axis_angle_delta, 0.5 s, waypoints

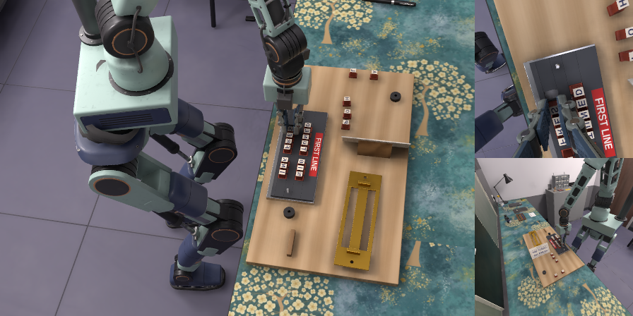R 355 -96 62, 0 0 -100, 97 -25 0, 13. Camera 319 -952 1270, -6 54 -84, 99 -5 -11

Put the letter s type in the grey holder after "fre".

rotation: -0.10 0.61 0.79 0.1; gripper: 2.4
